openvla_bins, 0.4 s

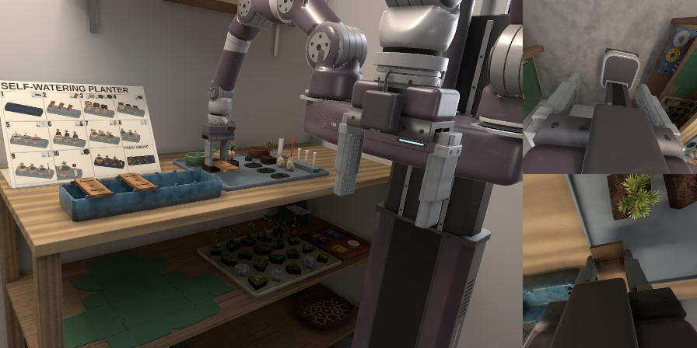R -146 -42 1258, -10 95 28, 76 -11 64, 45. L 134 26 429, -10 96 27, -64 -27 72, 94. Base. Camera 380, 10 -96 -27

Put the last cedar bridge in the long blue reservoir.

95 117 67 128 128 128 105 128 128 128 128 128 128 255 128 128 128
